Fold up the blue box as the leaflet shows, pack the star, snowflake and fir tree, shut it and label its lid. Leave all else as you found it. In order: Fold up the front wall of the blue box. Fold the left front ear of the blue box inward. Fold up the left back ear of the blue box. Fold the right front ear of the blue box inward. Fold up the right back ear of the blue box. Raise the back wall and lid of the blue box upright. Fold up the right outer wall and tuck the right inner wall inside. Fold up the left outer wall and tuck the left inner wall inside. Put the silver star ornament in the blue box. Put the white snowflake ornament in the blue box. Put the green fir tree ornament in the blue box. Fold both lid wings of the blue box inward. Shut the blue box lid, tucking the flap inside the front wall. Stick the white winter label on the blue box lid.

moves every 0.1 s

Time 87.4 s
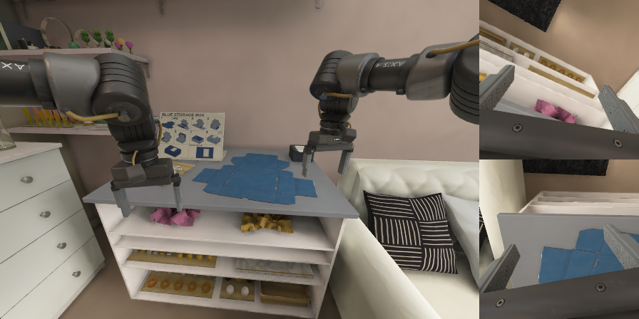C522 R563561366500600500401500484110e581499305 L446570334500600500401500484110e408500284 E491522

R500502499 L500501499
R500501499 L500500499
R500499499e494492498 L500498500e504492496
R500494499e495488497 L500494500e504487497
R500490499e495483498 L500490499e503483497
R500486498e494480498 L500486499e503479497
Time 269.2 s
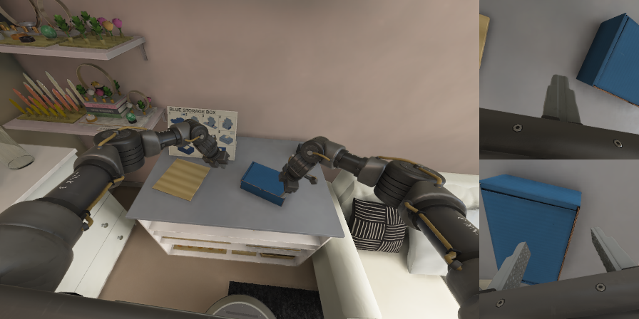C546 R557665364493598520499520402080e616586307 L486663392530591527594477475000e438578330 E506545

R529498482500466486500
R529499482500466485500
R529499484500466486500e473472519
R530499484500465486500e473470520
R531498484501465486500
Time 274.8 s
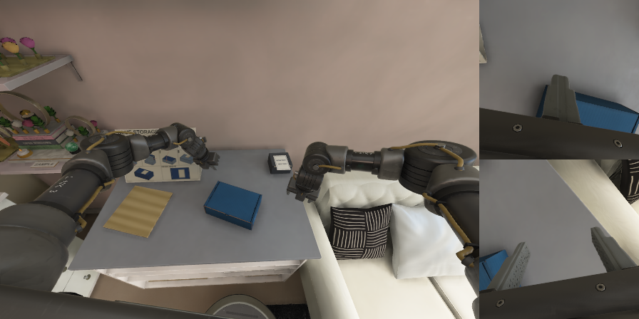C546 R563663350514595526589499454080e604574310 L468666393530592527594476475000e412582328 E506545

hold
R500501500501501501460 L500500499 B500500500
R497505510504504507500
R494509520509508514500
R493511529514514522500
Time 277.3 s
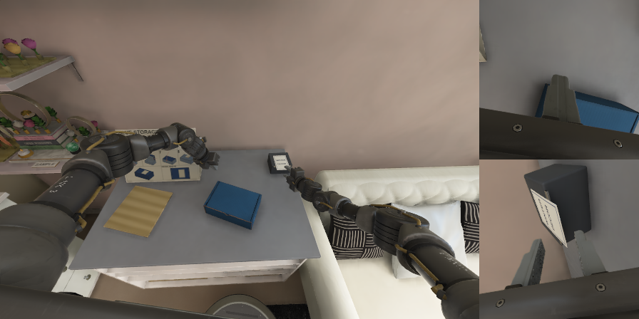C546 R561677400474541587502591458040e601615292 L468665394530591527594476475000e412582329 E506545

R499500501
hold
hold
R499506512
R499509521499500500500
R499508526
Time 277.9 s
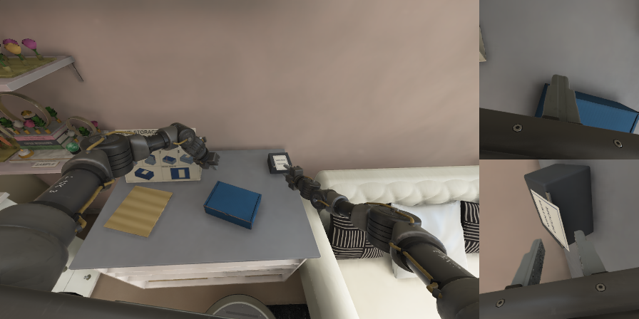C546 R560678404474541587502591458040e595615295 L468665394530591527594477475000e412582330 E506545

R499504524
R499502516
R500502508
hold
R501502501500500500460
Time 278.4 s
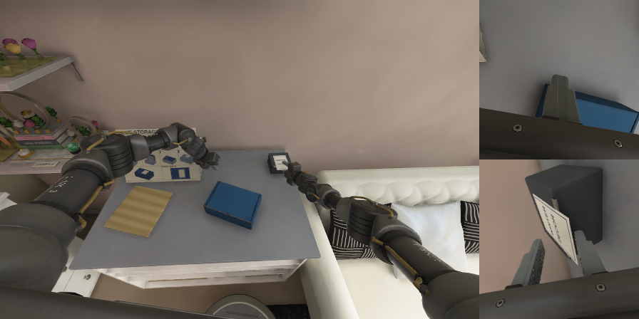C546 R560678410474542587502590457040e586615299 L468665394530591527594477475000e412582329 E506545

hold
hold
hold
hold
hold
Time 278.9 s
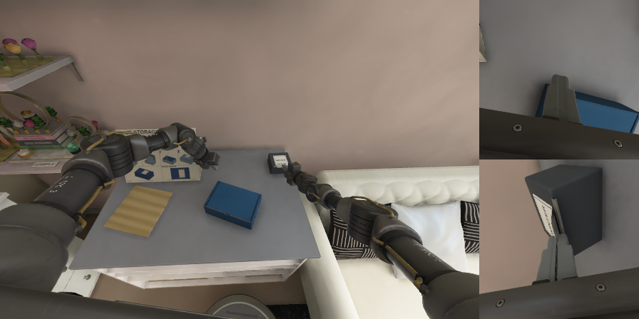C546 R560678410474542587503590457000e586615298 L468665394530591527594476475000e412582329 E506545

hold
hold
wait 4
R502503501
hold
hold
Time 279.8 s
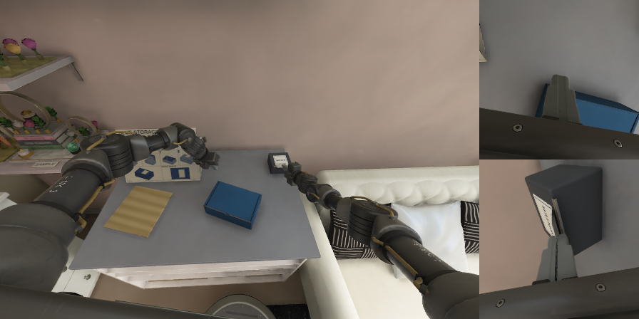C546 R560678410473542587502590457000e586615298 L468665394530591527594476475000e412582329 E506545

R500494495 L498501487497498495500
R496485486e545484495 L496502472494496490500
R484479473498500499500 L492503454490493484500
R469475464497500500500 L491501444487491479500
R457473459496499500500 L488501437485490476500
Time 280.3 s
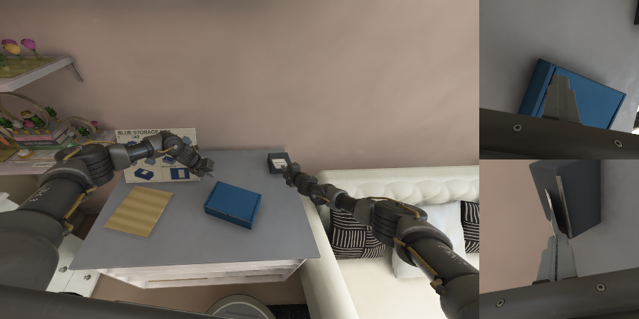C546 R554671401475544586503590456000e601611295 L465666379545587520589457487000e395587322 E506545

R450473458495500500500 L488501438485490476500
R447475459494502500500 L492502446487491479500
R446479460494505500500e497496505 L499503458489493483500
R445486459495509500500e482504508 L511508474492495488500
R445493459496513500500e467511510 L522512488496498493500
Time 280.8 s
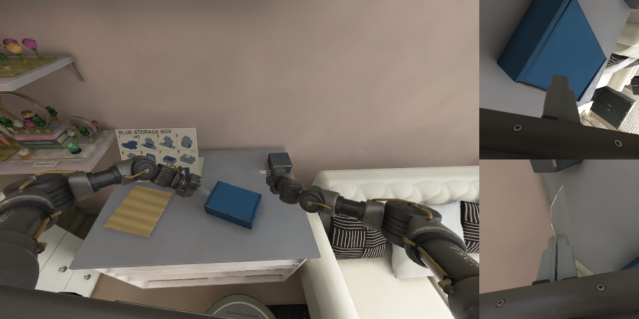C546 R530659381480551584500585448000e604609295 L464666356568573512572431509000e377596306 E506545

R443498458497515501500e454513512 L528515497498499497500
R444499458497516501500e445506518 L526514502
R444499458497517501500 L516509503
R447498459498516500500 L506504501
R455498465498513500500 L500501500
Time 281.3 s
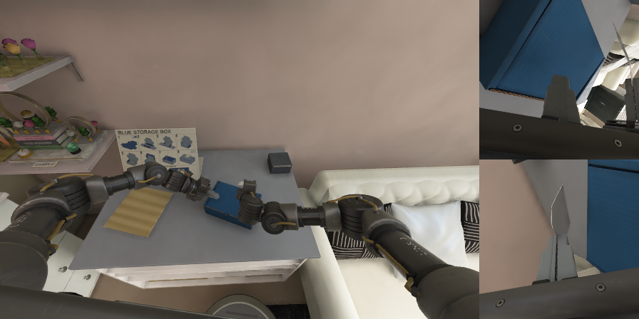C546 R504658360501555583485583446000e576612303 L473671355570571511570430511000e383601307 E506545

R466498474499510500500
R482500486499506500500
hold
hold
hold
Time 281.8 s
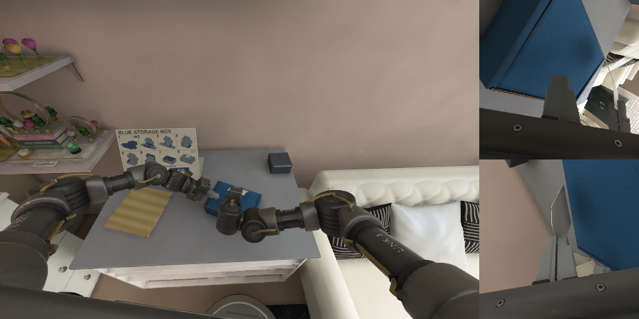C546 R495657353509556582480582446000e564612304 L473671355570571511570430511000e383601307 E506545

hold
hold
R499501500
R499501499 L499501500
R499500499 L498500499
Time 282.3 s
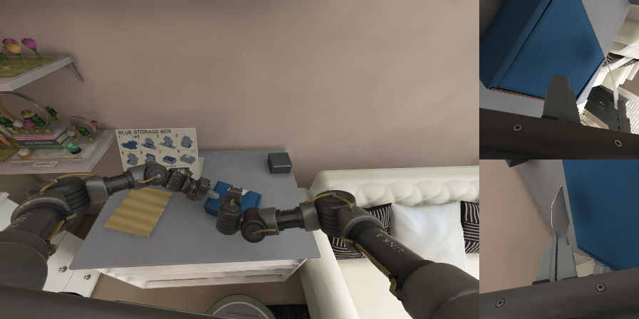C546 R495657353509556582480582446000e564612304 L473671355570571511570430511000e383601307 E506545

hold
hold
hold
hold
R500511499 L508506502
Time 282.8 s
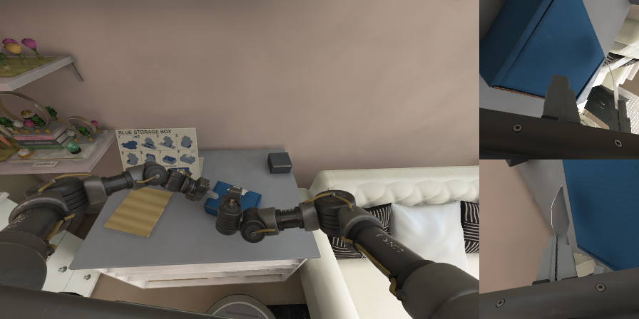C546 R495657353509556582480582446000e564612304 L472671355570571511570430511000e382601307 E506545

R500520497 L514512502
R499526494 L518516502
R498526492500500501500 L516516502
R496526489 L511514502
R495525488 L505512501
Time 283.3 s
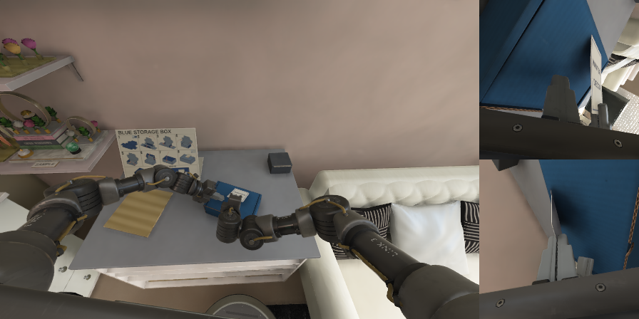C546 R494667350509556582479582446000e561615301 L479677356570571511570430511000e389605309 E506545

R495522489 L501511500
R497519492 L500511500
R498516495
R499514496 L501505500500500500500
R500509498
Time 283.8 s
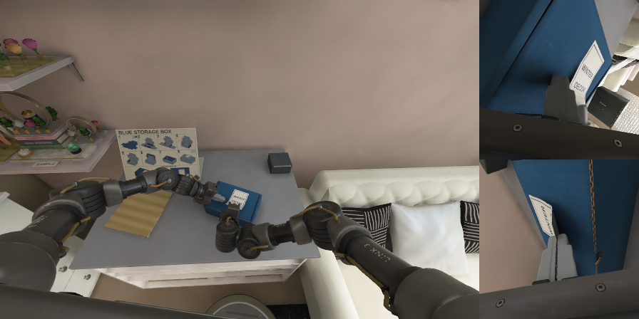C546 R492676347509556582479582447000e558619299 L479679356570570511570429511000e390606309 E506545

R500504499
hold
hold
R500500499500500500512
hold
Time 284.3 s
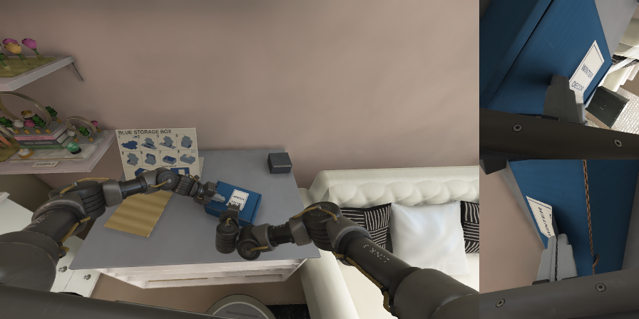C546 R492677347509556583479582447001e557619299 L479679356570570511569429511000e390606309 E506545

R500500499
R500499499
R498495494
R495491488499500500500
R494487487497500501500
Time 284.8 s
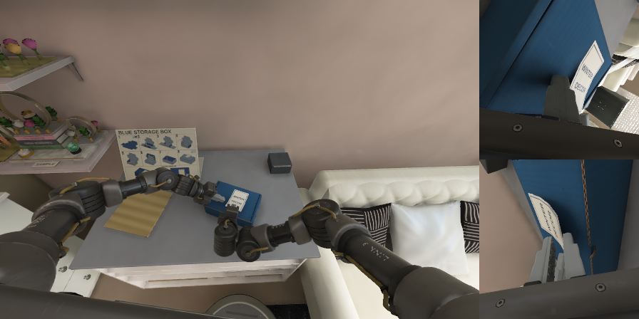C546 R491674343509556582479582446012e557617300 L479679356570570511569429511000e390606309 E506545

R496486491494500502500
R499486497492500503500
R501488499491501503500
R501492501
R500497501498500501500
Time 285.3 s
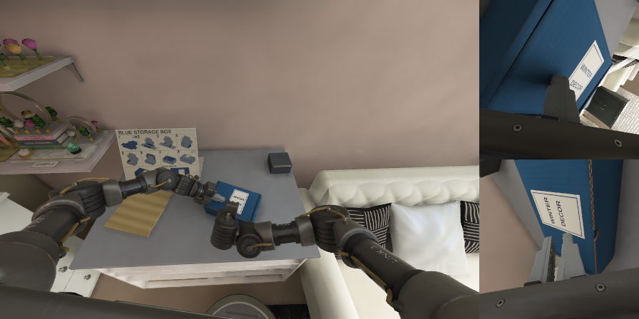C546 R490667341507566575476574437012e561620298 L479679356570570511570429511000e390606309 E506545

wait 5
R501502501
hold
hold
R503504507496502501488 L497494500500500500540
R505507513492505502500 L492483500500500500540
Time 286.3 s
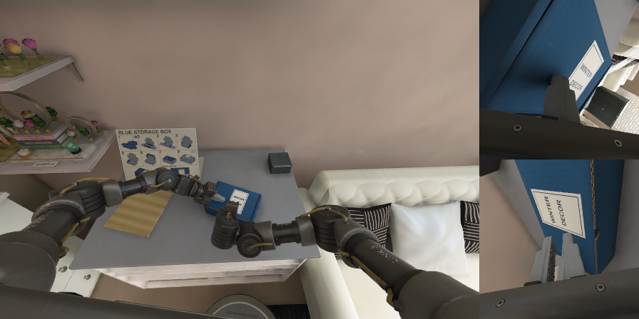C546 R491667342507566574475573437012e562621297 L479679356570570511570429511000e390606309 E506545

R508509519488507503500 L479476498500500500540
R508510521486507504500 L467476495500500500540
R511511526487507503500 L455477493500500500540
R512512530491505502500 L451479492500500500533e460470483
R514513536495503501500 L456482494
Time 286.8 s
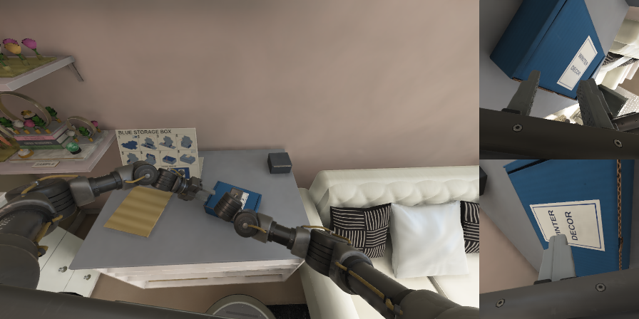C546 R495672353511580558465558427000e557632285 L463667354570570512570429511056e375597303 E506545

R515514539 L466486495
R512514532 L482492497
R508513521
R503513510
R500513504
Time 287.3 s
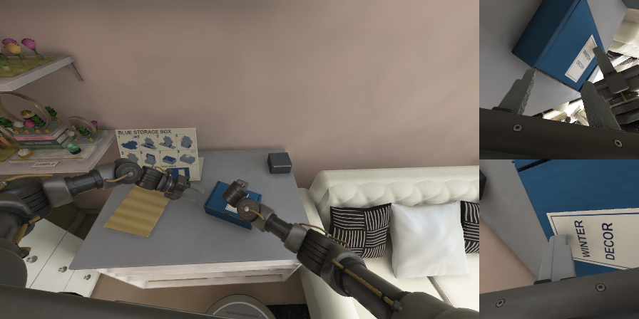C546 R500678365511582557464556426000e553632284 L453663352570570512570429511060e368592299 E506545

R500509501
R500506501
R500501501
R499495500
R496493492
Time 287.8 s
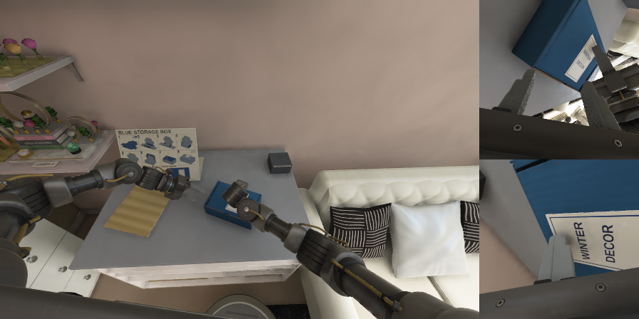C546 R500679366511581557464557426000e553632285 L453663352570570511570429511060e368592299 E506545

R493493483
R492499478
R493504480
R495511488
R498514495
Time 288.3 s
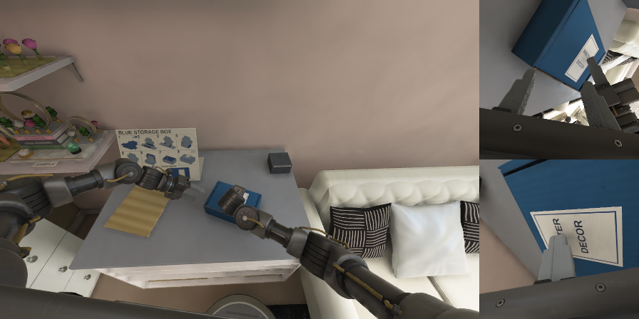C546 R497678358511581557464557426000e555633283 L453663352570570511570429511060e368592300 E506545

R500511500
hold
R500500500
R500494499
R497492492
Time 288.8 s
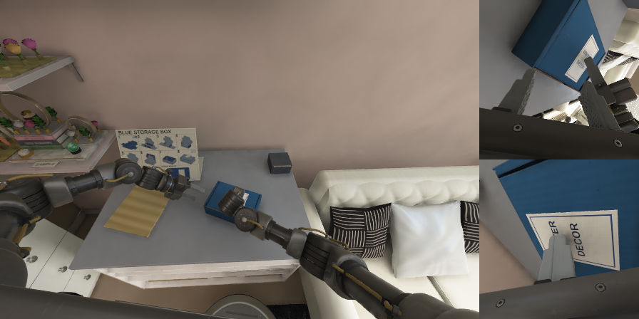C546 R497679357511581557464557426000e555633283 L453663352570570511570429511060e368592299 E506545

R494493483
R492499478
R492504480
R495510488
R498514496
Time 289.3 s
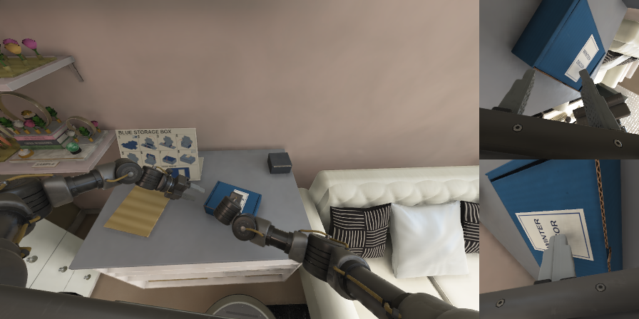C546 R494677350511581557464557426000e556634283 L453663352570570511570429511060e368592300 E506545

R500511500
R500506500
hold
hold
hold
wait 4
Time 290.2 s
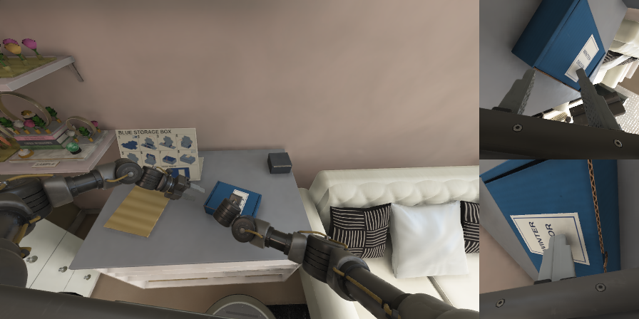C546 R494680349511581558464557426000e556634282 L453663352570570511570429511060e368592300 E506545

R500499500
R500493500
R500486499 L501501501
R499480498500500501540 L501501501
R499470496500500501540
